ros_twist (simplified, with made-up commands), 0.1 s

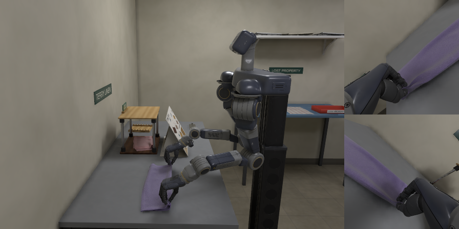R 415 -157 844, 18 0 -98, 98 6 18, 1, tips 13 34 125, 20 50 126, 5 51 126, -13 47 122, -28 49 109. L 418 239 843, 19 0 -98, -98 7 -19, 2, tips 14 -33 125, 22 -49 125, 4 -49 125, -13 -47 121, -27 -49 109. Base. Camera 376 1294 1508, 2 -97 -24, -100 -2 0

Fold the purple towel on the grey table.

right_twist: {linear: {x: -0.044, y: 0.000, z: -0.037}, angular: {x: 0.00, y: 0.05, z: 0.00}}
right_gripper: {position: 0.000}
right_thumb: {thumb_x: 0.000, thumb_y: 0.000, thumb_z: 0.000}
right_index: {index_x: 0.000, index_y: 0.000, index_z: 0.000}
right_middle: {middle_x: 0.000, middle_y: 0.000, middle_z: 0.000}
right_ring: {ring_x: 0.000, ring_y: 0.000, ring_z: 0.000}
right_little: {little_x: 0.000, little_y: 0.000, little_z: 0.000}
left_twist: {linear: {x: -0.044, y: 0.000, z: -0.031}, angular: {x: 0.00, y: 0.04, z: 0.00}}
left_gripper: {position: 0.000}
left_thumb: {thumb_x: 0.000, thumb_y: 0.000, thumb_z: 0.000}
left_index: {index_x: 0.000, index_y: 0.000, index_z: 0.000}
left_middle: {middle_x: 0.000, middle_y: 0.000, middle_z: 0.000}
left_ring: {ring_x: 0.000, ring_y: 0.000, ring_z: 0.000}
left_little: {little_x: 0.000, little_y: 0.000, little_z: 0.000}
cmd_vel: {linear: {x: 0.000, y: 0.000}, angular: {z: 0.00}}
